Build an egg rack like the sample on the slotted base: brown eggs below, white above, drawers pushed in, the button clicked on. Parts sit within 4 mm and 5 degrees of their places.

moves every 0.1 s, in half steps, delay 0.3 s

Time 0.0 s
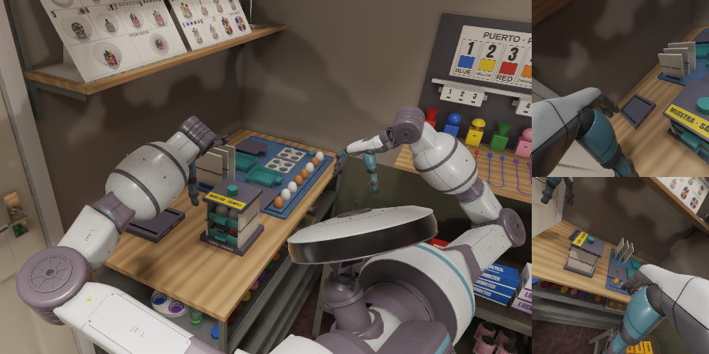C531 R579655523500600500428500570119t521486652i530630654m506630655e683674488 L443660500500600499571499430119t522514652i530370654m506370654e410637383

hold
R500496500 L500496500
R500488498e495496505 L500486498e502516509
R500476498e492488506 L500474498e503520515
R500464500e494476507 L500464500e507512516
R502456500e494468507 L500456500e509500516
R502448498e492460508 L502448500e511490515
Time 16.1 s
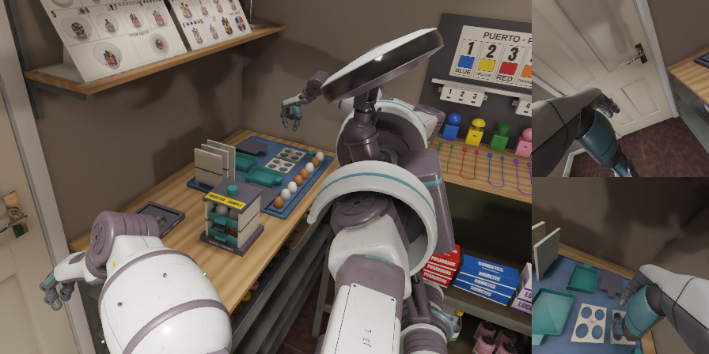C531 R537676670501600500433501574014t522533653i523582655m509554593e653632595 L422654386500600500596500471119t522514652i530370654m506370654e516605284

R526570576502516500500e478492517
R521564570502514500500e475488519
R519556562504512501500
R514542546504510501500
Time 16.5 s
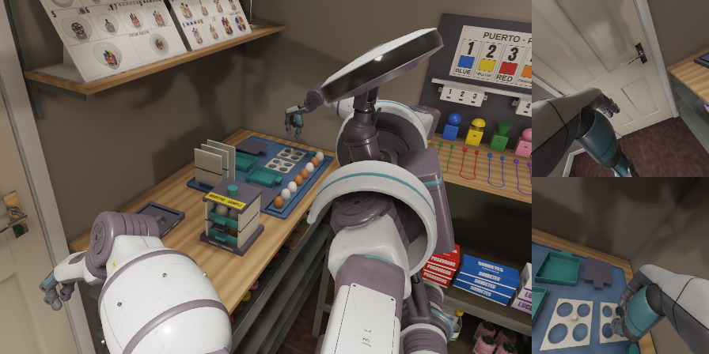C531 R543691687500600499442501582014t522533653i523582655m509554593e649632598 L422655386500600500596500471119t522514652i530370654m506370654e516605284

R509528533502508500500
R502512517
hold
R500500500
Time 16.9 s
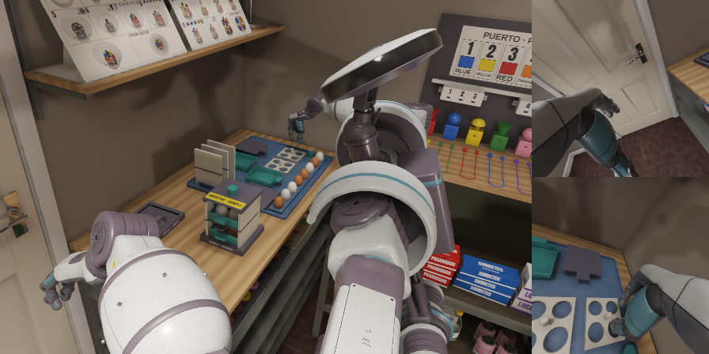C531 R546702698500600500449500586014t522533653i523582655m509554593e645631601 L422655386500600500596500471119t522514652i530370654m506370654e516605284

hold
R498502500
R490520500
R482538498
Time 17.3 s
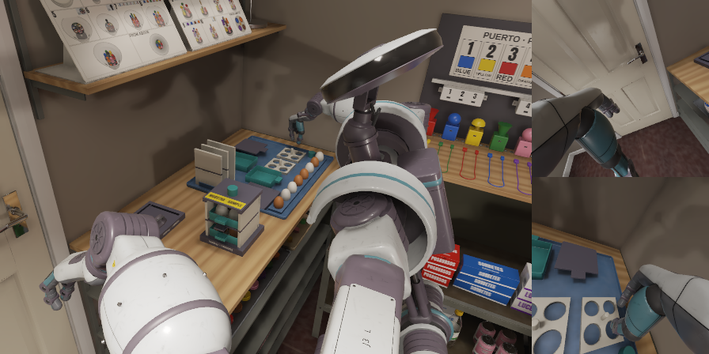C531 R547703700500600501450500587014t522533653i523582655m509554593e644631601 L422655386500600500596500471119t522514652i530370654m506370654e516605284

R484546498
R492546500
R498542500
R500534500e493492505
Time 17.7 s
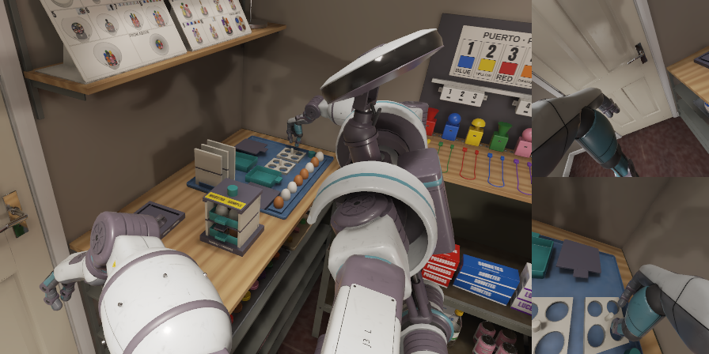C531 R544710699500600501450500587014t522533653i523582655m509554593e642630603 L422655386500600500596500471119t522514652i530370654m506370654e516605284

R500518500
R500506500
hold
Rt500502500i500497500
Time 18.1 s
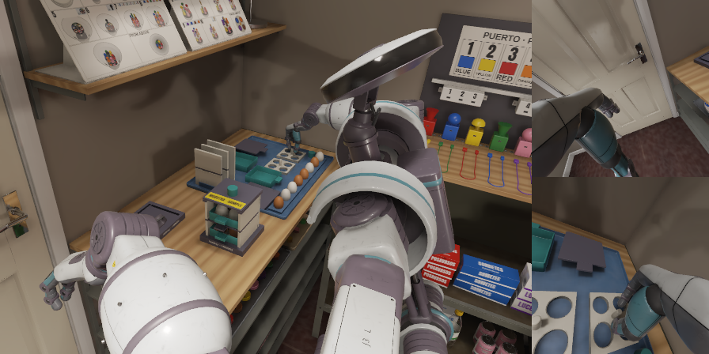C531 R544717699500600501450500587014t522533653i523582655m509554593e640629604 L422655386500600500596500471119t522514652i530370654m506370654e516605284

Rt500505500i501494500
Rt500505500i501494500
Rt500505500i501494500
Rt499504500i500494500
Rt499504500i500494500
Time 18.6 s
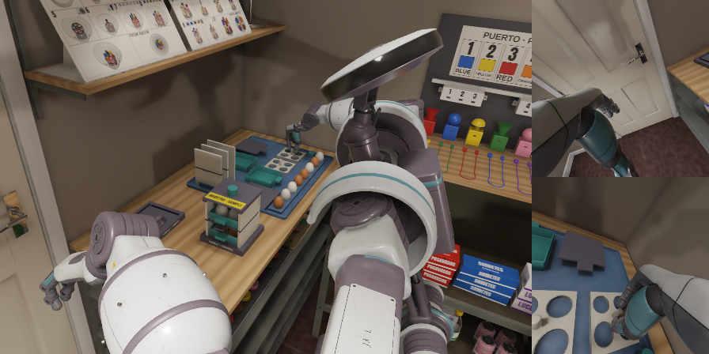C531 R544717699500600501450499587008t522537653i524577655m509554593e640629604 L422655386500600500596500471119t522514652i530370654m506370654e516605284

Rt500504500i501494500
Rt500505500i500495500
Rt501504499i501495498m500500499
Rt501510497i502489496m500500496
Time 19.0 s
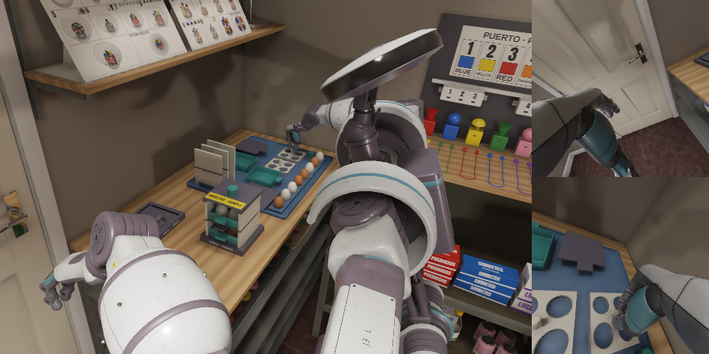C531 R544717699500600501450499587001t521541653i524571656m509554593e640629604 L422655386500600500596500471119t522514652i530370654m506370654e516605284

Rt502515494i503483493
Rt502516494m500500496
Rt502517495i503482494m500500496
Ri503483494m500500496
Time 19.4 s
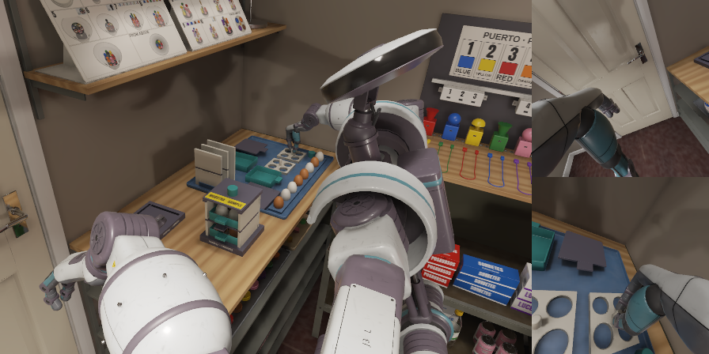C531 R544717699500600501450499587000t521543653i525569655m509554590e640629604 L422655386500600500596500471119t522514652i530370654m506370654e516605284

Rm500500496
Rm500500496
hold
R500496500m500500496
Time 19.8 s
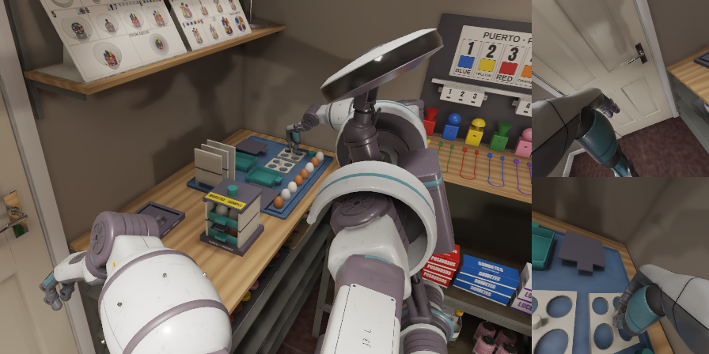C531 R544717699500600501450499587000t521543653i525569655m509554585e640629604 L422655386500600500596500471119t522514652i530370654m506370654e516605284

R498478500
R491456496
R471440485502498500500m500501498
R447436474504498501500
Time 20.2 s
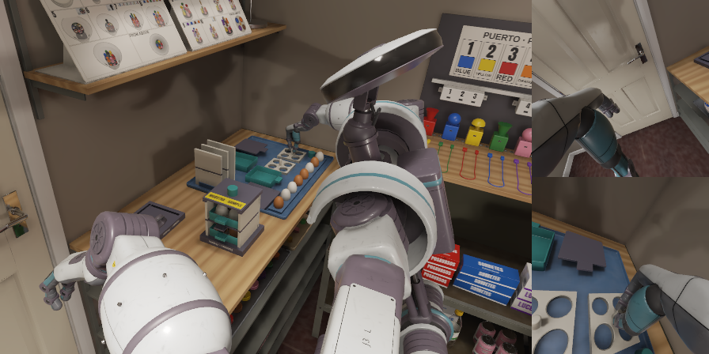C531 R543715699500600501450499587000t521543653i525569655m509555580e640630604 L422655386500600500596500471119t522514652i530370654m506370654e516605284

R427446467506498501500
R416460463506498501500e474482517
R411476459506498501500e464474523
R409486457505498503500
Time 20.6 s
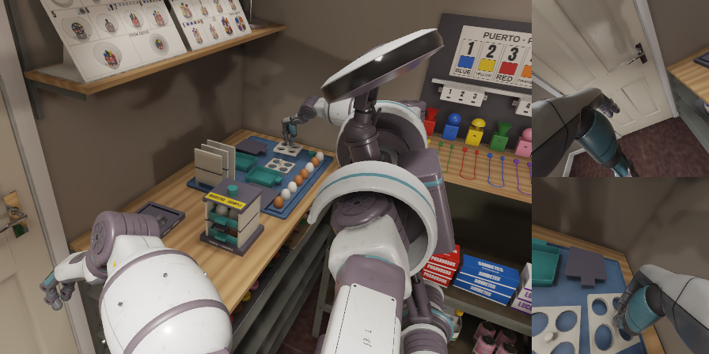C531 R534703695499600503449497586000t521543653i525569655m509556579e640630604 L422654386500600500596500471119t522514652i530370654m506370654e516605284

R409496457503496503500
R407496458505496503500
R407498456506496501500
R409500457505498503500
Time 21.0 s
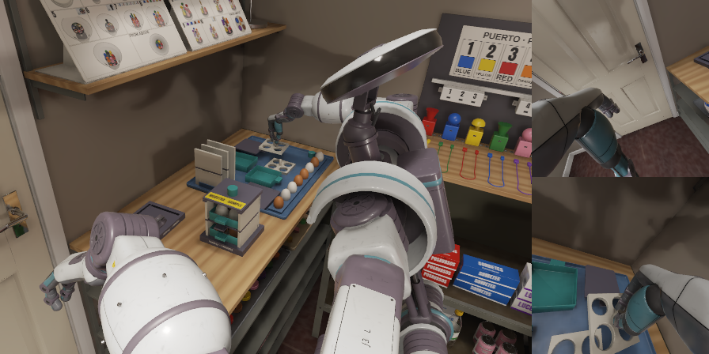C531 R515699687497600507448492585000t521543653i525569655m509556579e632625609 L422655386500600500596500471119t522514652i530370654m506370654e516605284

R409500457505498503500
R413500458505498503500
R421502462505498503500
R433506469506498501500
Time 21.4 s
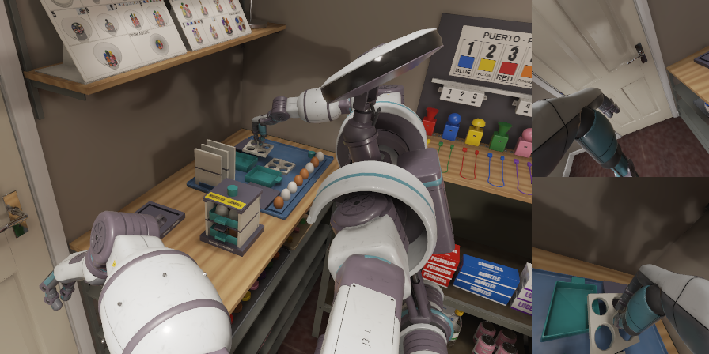C531 R496699678496599511447488584000t521543653i525569655m509556579e619618614 L422655386500600500596500471119t522514652i530370654m506370654e516605284

R455512480504498501500
R476514488
R493510496
R498504498
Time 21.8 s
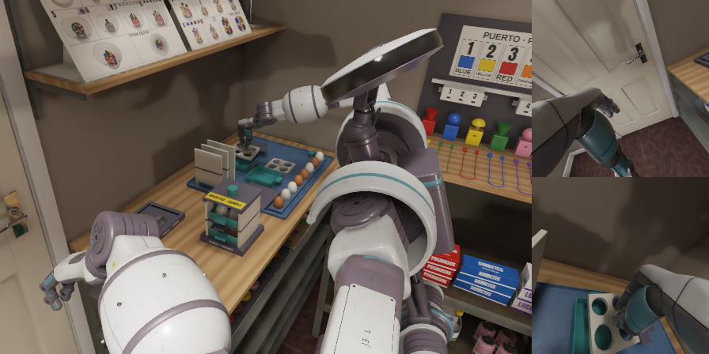C531 R482701671494599515446484582000t521543653i525569655m509556579e606610618 L422655386500600500596500471119t522514652i530370654m506370654e516605284

Rt504517495
hold
R500500500
R495508503502508500500
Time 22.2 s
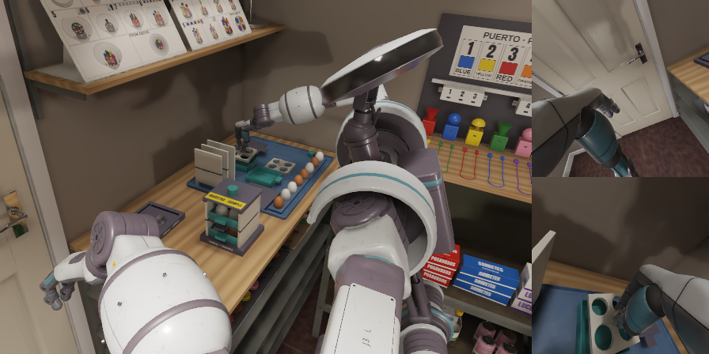C531 R481702671494599515446484582000t521543653i525569655m509556579e604610618 L422654386500600500596500471119t522514652i530370654m506370654e516605284

R493514505506514501500
R491514502504512501500
R496512499
R500512500
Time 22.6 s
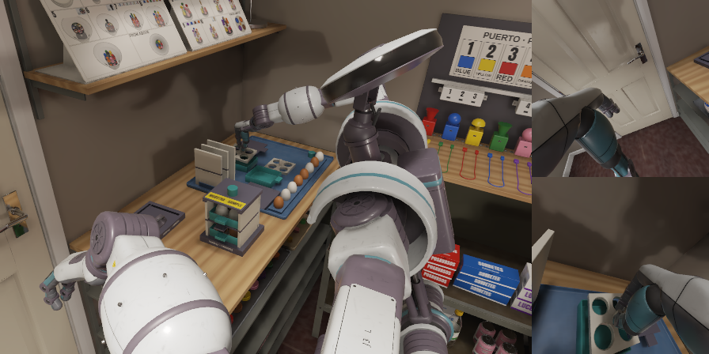C531 R480704671494598518451482585000t521543653i525569655m509556579e601609618 L422655386500600500596500471119t522514652i530370654m506370654e516605284

R504514499
R503510495
R504508491
R504506491
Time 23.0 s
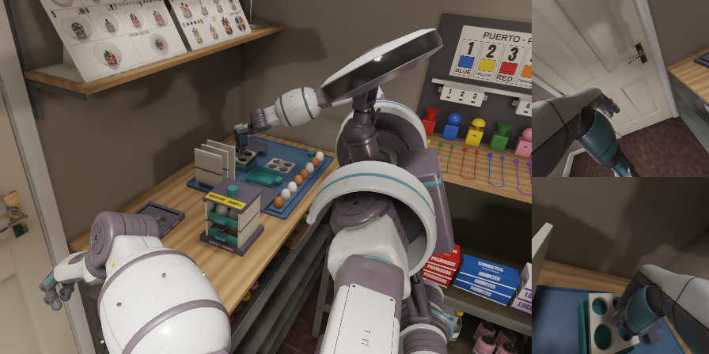C531 R480707671495598517452482586000t521543653i525569655m509556579e598608619 L422655386500600500596500471119t522514652i530370654m506370654e516605284

R504508493497500497500
R500514498491500496500
R497518505487500495500e479498501
R496522509485500495500e475498503
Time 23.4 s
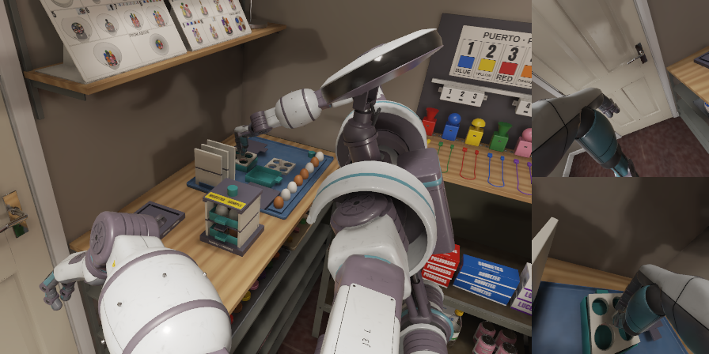C531 R480708669495598517452483586000t521543653i525569655m509556579e598608619 L422655386500600500596500471119t522514652i530370654m506370654e516605284

R496522507487500495500
R496520507489500495500
R497516505493500496500
R499512504
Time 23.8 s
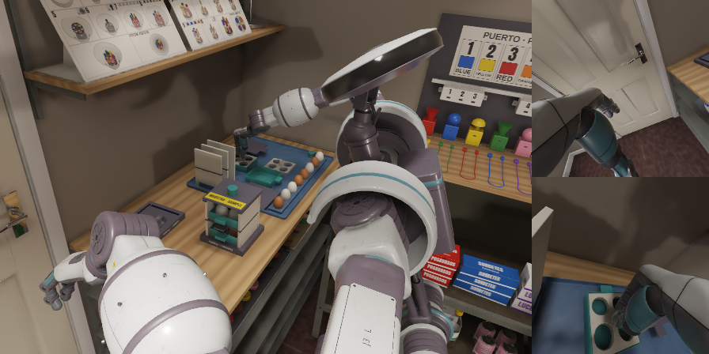C531 R480713670499600507451493587000t521543653i525569655m509556579e594607619 L422655386500600500596500471119t522514652i530370654m506370654e516605284

R502510500
R500506500
hold
hold
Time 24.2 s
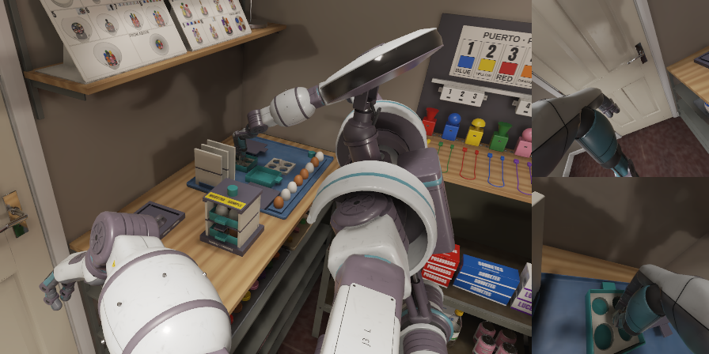C531 R480716671501600504451497587000t521543653i525569655m509556579e591607619 L422655386500600500596500471119t522514652i530370654m506370654e516605284

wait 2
Rt503513496i502487495
R500504500t501504499i501496499
Rt500499500i500501500
hold
Rt500499500
Rt500499500i500501500
Rt500497500i499503500
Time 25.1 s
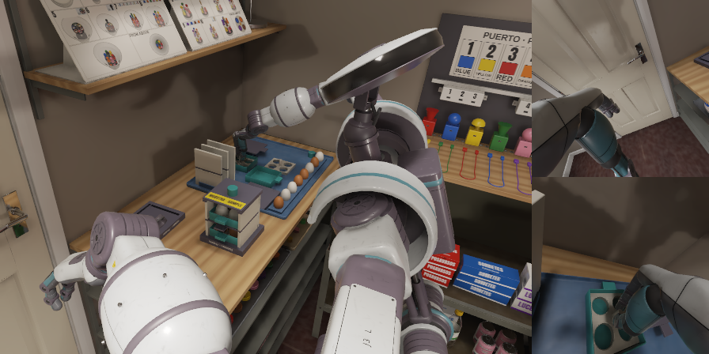C531 R480716671501600504451497587002t521541653i525570656m509556579e590607619 L422655386500600500596500471119t522514652i530370654m506370654e516605284

Rt501494500i499509499m500499503
Rt500491500i498512500m500500505
Rt500495500i499508500m500497507
Rt500499500m500499508
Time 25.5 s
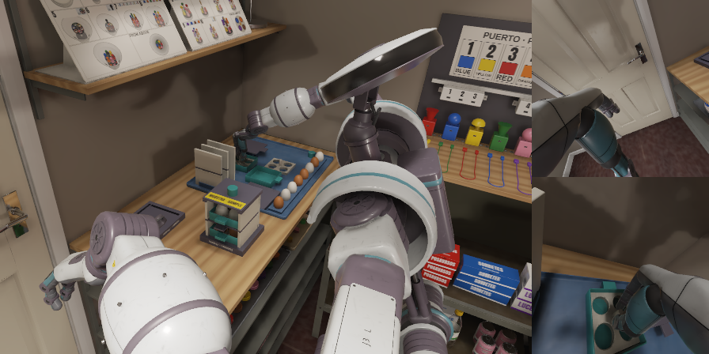C531 R480716671501600504451497587006t521538653i524574655m509555579e590607619 L422655386500600500596500471119t522514652i530370654m506370654e516605284

Rt500502500m500501505
R500496500m500501505
R500478500
R504458499t500499500m500500503
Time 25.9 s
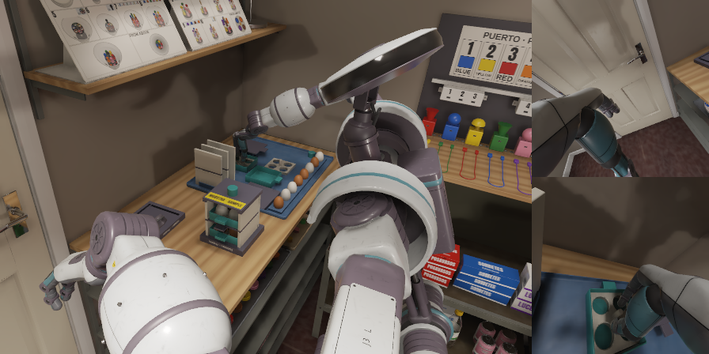C531 R480716671501600504451497587014t521534653i523582655m509554588e590607619 L422655386500600500596500471119t522514652i530370654m506370654e516605284

R527452498498498500500t500499500i500501500m500500502
R556460498498496500500
R580478498498492500500m500500501
R595492497498490502500
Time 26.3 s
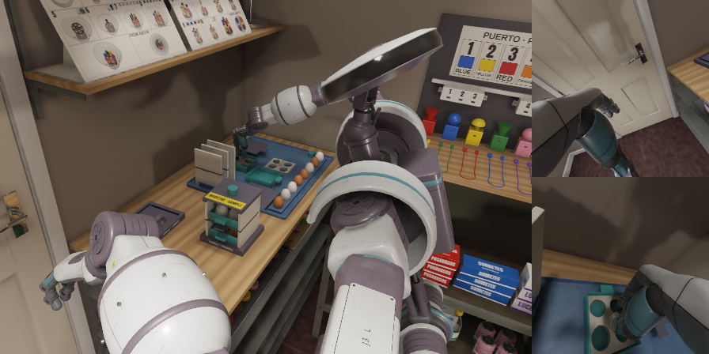C531 R481709671501600504451497587014t521534653i523582655m509554592e596607619 L422655386500600500596500471119t522514652i530370654m506370654e516605284

R601500496498490502500
R601502496498492500500e614566458
R599502496498492500500e603560454
R597502495498492500500e593552451
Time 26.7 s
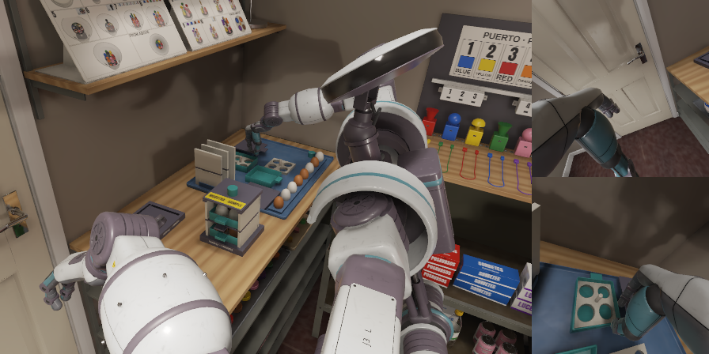C531 R500706670500600503446498584015t521534653i523583655m509554593e621619613 L422655386500600500596500471119t522514652i530370654m506370654e516605284

R587502497498492500500e580544453
R574506498498492500500e562528461
R551510499
R531510499498498500500
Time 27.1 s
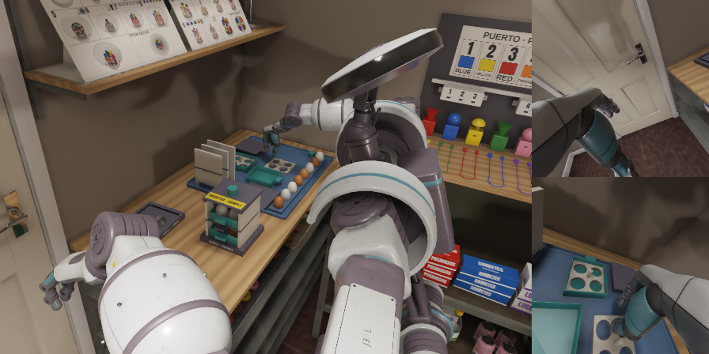C531 R520706669500600502441498580015t521534653i523583655m509554593e640630603 L422654386500600500596500471119t522514652i530370654m506370654e516605284

R515508499
hold
hold
hold
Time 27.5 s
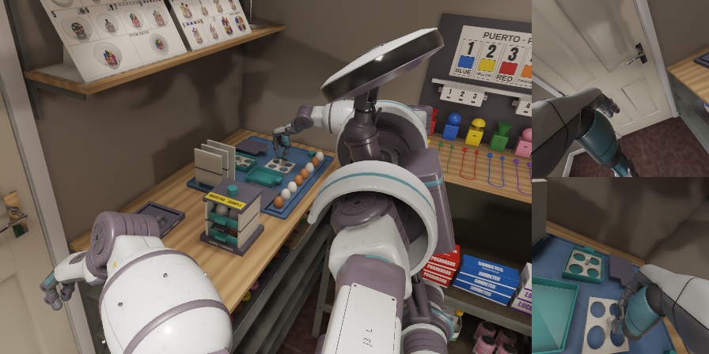C531 R528708669500600501439499579015t521534653i523583655m509554593e647633599 L422655386500600500596500471119t522514652i530370654m506370654e516605284

R500514500
R502526500
R502534500
R500534500
R500528500500498502500
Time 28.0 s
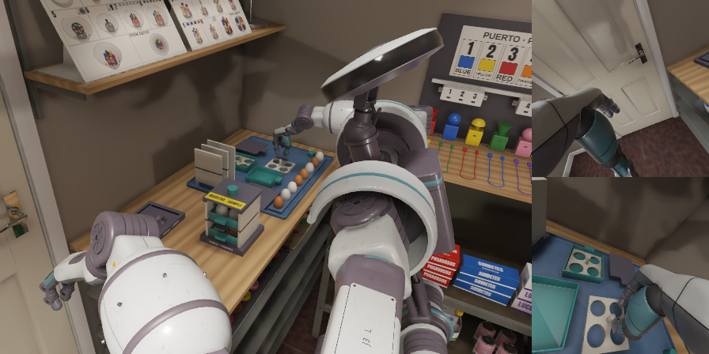C531 R528710669500600501439499579015t521534653i523583655m509554593e646633599 L422655386500600500596500471119t522514652i530370654m506370654e516605284

R500520498
R500510498500500500500
R500504500
hold
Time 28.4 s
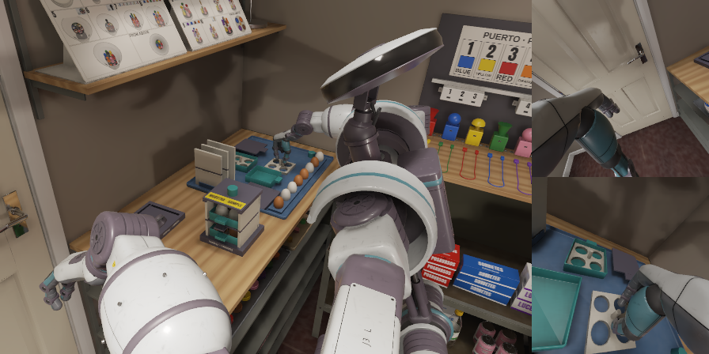C531 R528717669499600501438499579015t521534653i523583655m509554593e646634600 L422655386500600500596500471119t522514652i530370654m506370654e516605284

Rt500503500i500496500
Rt500506500i500493500
hold
Rt500505500i501493500
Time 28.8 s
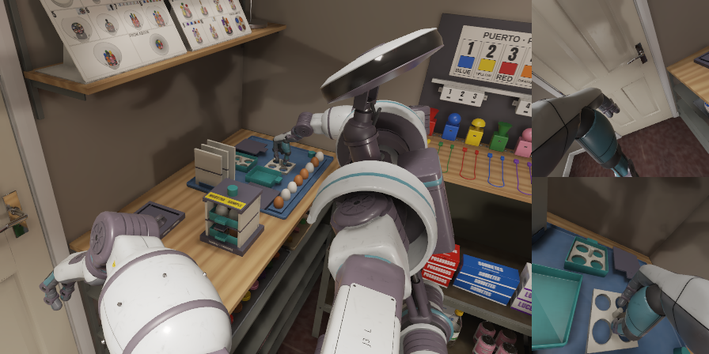C531 R528717669500600501438499579014t521534653i523582655m509554593e645634600 L422655386500600500596500471119t522514652i530370654m506370654e516605284

Rt500505500i501493500
Rt500505500i501493500
Rt500505500i501493500
Rt501503499i501495498
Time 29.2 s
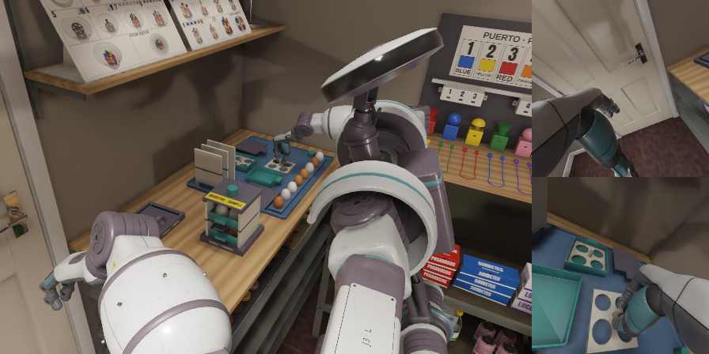C531 R528717669500600501438499579003t521541654i524573656m509554593e645634600 L422655386500600500596500471119t522514652i530370654m506370654e516605284

Rt501509497i502489496m500500497
Rt502516494i503484493m500499496
Rt502517494i503483493
Rt502517495i503483494m500500496
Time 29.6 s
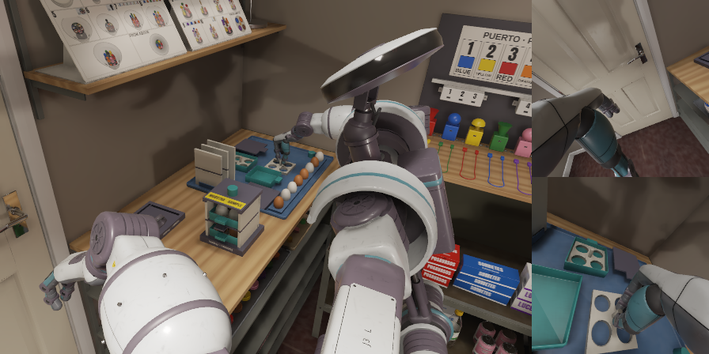C531 R528717669500600501438499579000t521542654i525570655m509554592e645634600 L422655386500600500596500471119t522514652i530370654m506370654e516605284

Rm500500496
Rt502517495m500500496
Rm500500496
R500496500
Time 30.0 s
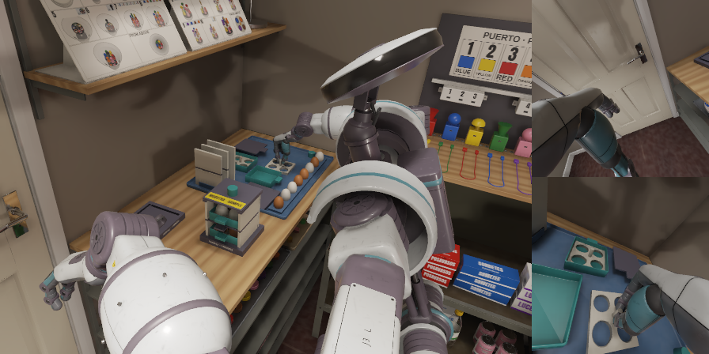C531 R528717669500600501438499579000t521544653i526570655m509554586e645634600 L422655386500600500596500471119t522514652i530370654m506370654e516605284

R500476498m500500496
R497454495e509494496
R486434478502500500500e512494494
R474430459506500501500m500502498
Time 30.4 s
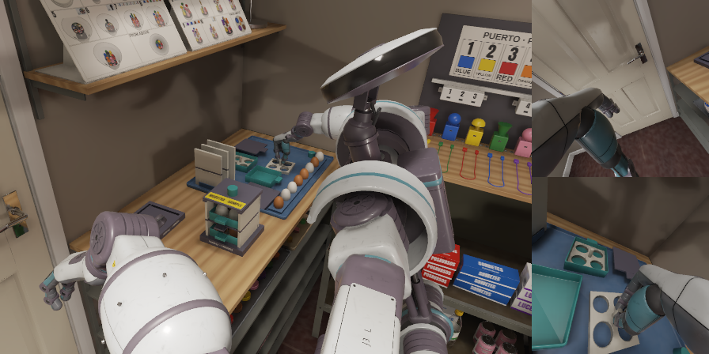C531 R528715669500600501438499579000t521544653i526570656m509554582e646634599 L422655386500600500596500471119t522514652i530370654m506370654e516605284

R461446438507500504500
R452470422509500504500
R446488414511500505500e490500506
R446494414512500503500t504516495
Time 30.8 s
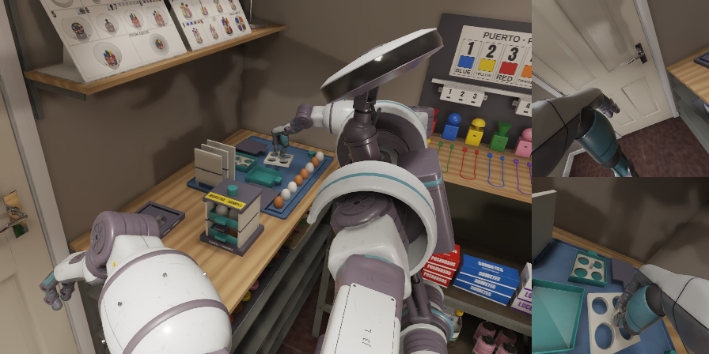C531 R523703661498600504438495579000t520544653i526570656m509555579e648634598 L422655386500600500596500471119t522514652i530370654m506370654e516605284

R452498422510500502500
R460500433507500504500
R473508455505500503500
R485512474
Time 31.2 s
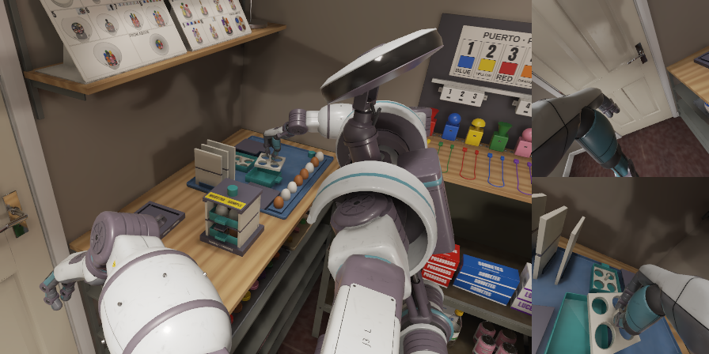C531 R513701644496599513439487578000t521544653i526570656m509556579e645634600 L422655386500600500596500471119t522514652i530370654m506370654e516605284

R494510488
R498504498t505516495
hold
hold
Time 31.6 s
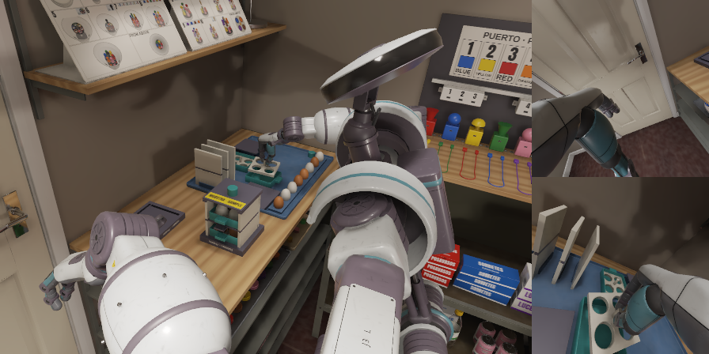C531 R509702638494599516439484578000t521544653i526570656m509556579e643635601 L422655386500600500596500471119t522514652i530370654m506370654e516605284

R500502500502508502500e493494505
R498506500503518503500
R498508500505524503500
R498506500505522503500
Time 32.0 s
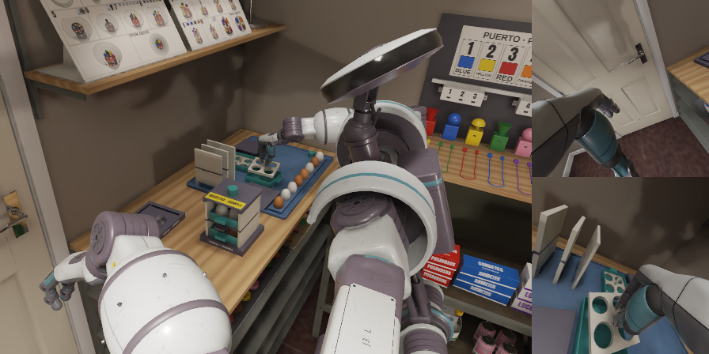C531 R509703638494599516441484579000t521544653i526570656m509556579e642634602 L422655386500600500596500471119t522514652i530370654m506370654e516605284

R498506500502514502500
R500508498
R500510500
R500510500
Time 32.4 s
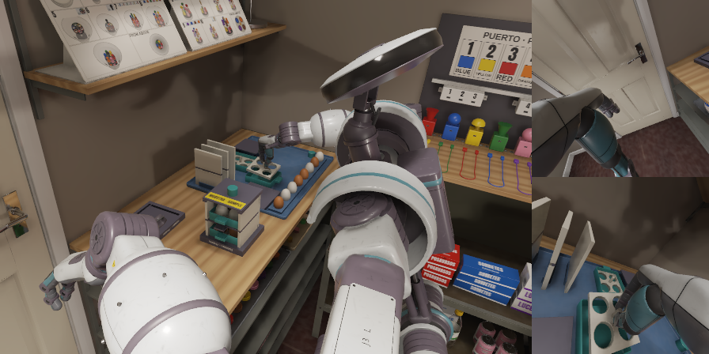C531 R508704638494598519453480586000t522544653i526570656m509556579e638633604 L422655386500600500596500471119t522514652i530370654m506370654e516605284

R500512500
R500514500
R501510494t505517495
R502506490
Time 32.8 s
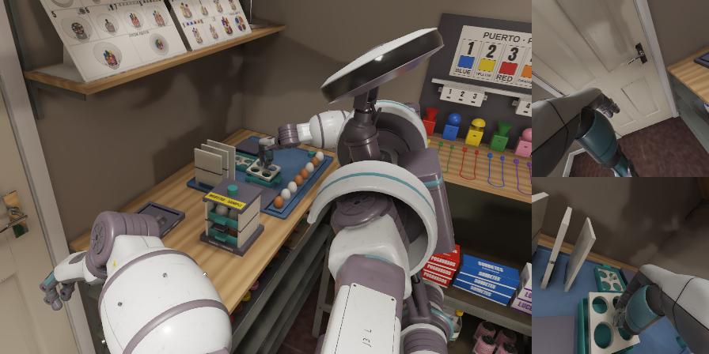C531 R508707638494598519454481586000t521544653i526570656m509556579e638633604 L422655386500600500596500471119t522514652i530370654m506370654e516605284

R505506489
R504508491497500497500
R500514498491500496500
R497518505487500495500e483480513
